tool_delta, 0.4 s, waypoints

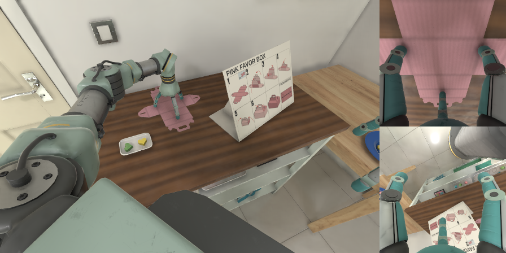R 361 282 152, 0 100 0, -84 0 54, 142, tips 0 -82 147, 71 41 147, -71 41 147. L -92 577 640, 0 100 0, 58 -1 81, 142, tips 0 82 147, 72 -42 146, -71 -42 146. Base. Head 33 49. Camera 591, 0 75 66, 100 0 0

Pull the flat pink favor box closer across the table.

R499500500 L500500500500500500500i499501500m500501500 B500500500 E500500
